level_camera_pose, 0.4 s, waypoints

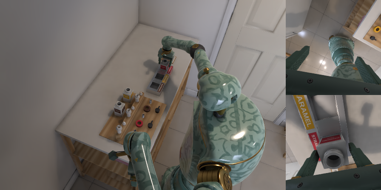R 201 1208 1294, -1 100 0, -92 -1 39, 71. L 2 884 348, 0 100 0, 15 0 99, 110. Base. Camera 1292, 2 77 63, 100 -3 0
R550802574499600500408499539071 L501721337500600500515500599110 B500500500

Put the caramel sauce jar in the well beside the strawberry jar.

R550799574499600500408499539071
